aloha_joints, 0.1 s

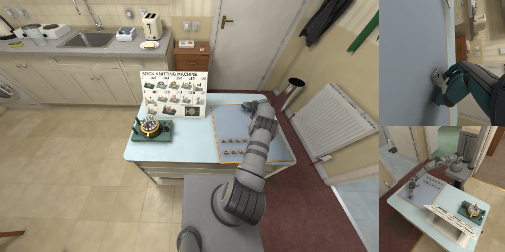R joints 25 73 -6 47 59 33 -116, 673 -253 8, 29 -37 -88, 79 62 0, 11, tips 14 22 90, 15 55 91, 6 36 60. Torso joints 536. Base. Camera 13 160 699, 58 1 -81, 2 -100 0
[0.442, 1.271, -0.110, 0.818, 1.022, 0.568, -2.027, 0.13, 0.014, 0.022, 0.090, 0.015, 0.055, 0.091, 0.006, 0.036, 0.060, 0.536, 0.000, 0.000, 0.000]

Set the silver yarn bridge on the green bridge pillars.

[0.438, 1.234, -0.113, 0.852, 1.018, 0.571, -2.022, 0.00, 0.015, 0.028, 0.088, 0.016, 0.049, 0.089, 0.006, 0.036, 0.057, 0.536, 0.000, 0.000, 0.000]
